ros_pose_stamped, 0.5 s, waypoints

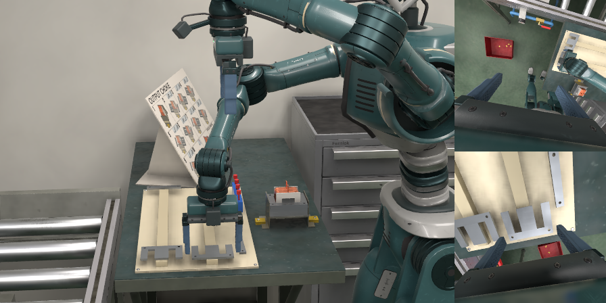R 455 17 41, 0 -7 -100, -100 -1 0, 104. L 430 234 442, 0 0 -100, 0 -100 0, 110. Base. Camera 515 1585 788, -6 -95 -31, -100 6 -1
right_pose: {position: {x: 0.4554, y: 0.0172, z: 0.0411}, orientation: {x: 0.709, y: -0.704, z: 0.027, w: 0.024}}
right_gripper: {position: 0.1039}
left_pose: {position: {x: 0.4300, y: 0.2343, z: 0.4418}, orientation: {x: 1.000, y: 0.001, z: 0.000, w: 0.000}}
left_gripper: {position: 0.1100}
base: {forward: 0.0000, left: 0.0000, turn_left: 0.000}

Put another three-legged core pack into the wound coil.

right_pose: {position: {x: 0.4555, y: 0.0178, z: 0.0249}, orientation: {x: 0.706, y: -0.707, z: 0.027, w: 0.024}}
left_pose: {position: {x: 0.4302, y: 0.2344, z: 0.4418}, orientation: {x: 1.000, y: 0.001, z: 0.000, w: 0.000}}
base: {forward: -0.0002, left: -0.0001, turn_left: 0.000}
